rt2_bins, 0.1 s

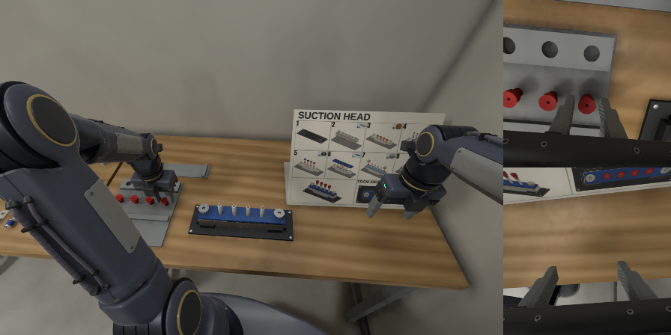R 441 -182 141, 0 0 -100, 30 -95 0, 79. L 333 432 27, 0 0 -100, 29 -96 0, 32. Base. Camera 46 29 632, 63 24 -74, 36 -93 0

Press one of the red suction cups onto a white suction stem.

0 128 128 128 128 128 128 71 128 128 127 128 128 128 180 128 128 128
